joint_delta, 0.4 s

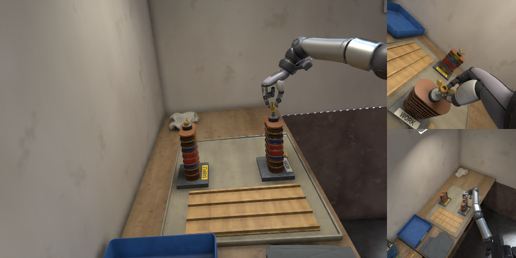R joints 137 47 -90 45 81 -78 -63, 305 -696 256, 11 13 -99, 86 -51 3, 3, tips 13 28 104, 13 51 106, 6 38 56, -8 35 49. Torso joints 737. Base. Camera 972 131 622, -38 -84 -38, -89 45 -11

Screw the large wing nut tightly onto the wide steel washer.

R514536509465504483517497t501504499i501495499m500500499r500500500 B500500500
